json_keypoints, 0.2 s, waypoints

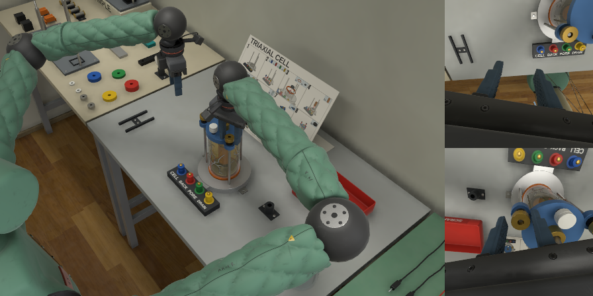R 726 55 229, 0 -1 -100, -29 96 -1, 38. L 705 277 296, -1 0 -100, -36 -93 0, 48. Base. Camera 82 -666 1151, 46 54 -71, 76 -65 -1
{"right": {"points": [726.5, 56.1, 349.1, 734.6, 27.8, 229.3, 718.1, 82.9, 229.0]}, "left": {"points": [705.3, 277.3, 415.5, 692.3, 245.6, 295.6, 717.0, 309.1, 295.4]}, "base": [0.0, 0.0, 0.000]}

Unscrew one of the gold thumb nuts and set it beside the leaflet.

{"right": {"points": [726.5, 56.7, 348.6, 723.8, 27.4, 228.8, 728.3, 84.7, 228.4]}, "left": {"points": [705.1, 277.5, 415.6, 692.1, 245.7, 295.6, 716.9, 309.3, 295.5]}, "base": [-0.1, 0.0, 0.000]}
